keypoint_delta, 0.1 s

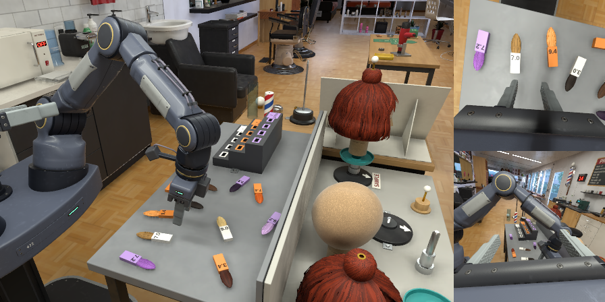R -327 201 524, 62 7 78, 77 -24 -59, 110. L -114 496 618, -23 97 9, 26 -3 97, 42. Base. Camera 559, -1 48 88, 100 2 0

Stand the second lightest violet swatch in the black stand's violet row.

R500500500 L474502463486494508480494510 B500500500
